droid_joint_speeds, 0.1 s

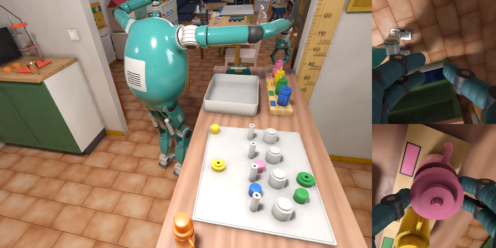R joints 68 79 -54 55 -89 90 -147, 494 -592 957, 1 0 -100, 74 -68 1, 47, tips 0 -31 144, 12 33 146, -12 33 146. L joints 69 94 -32 123 -68 105 57, 333 329 1097, -1 0 -100, 100 8 -1, 19, tips 0 19 145, 12 -17 147, -12 -17 147. Torso joints 476. Base. Camera -874 -951 1475, 59 53 -61, 62 -78 -6

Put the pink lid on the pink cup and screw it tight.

[-0.05, -0.02, 0.00, -0.01, 0.00, -0.06, -0.01, 0.75, 0.000, 0.000, 0.000, 0.000, 0.000, 0.000, 0.000, 0.000, 0.000, 0.00, 0.00, 0.00, 0.00, 0.00, 0.00, 0.00, 0.85, 0.000, 0.000, 0.000, 0.000, 0.000, 0.000, 0.000, 0.000, 0.000, 0.000, 0.000, 0.000, 0.00]
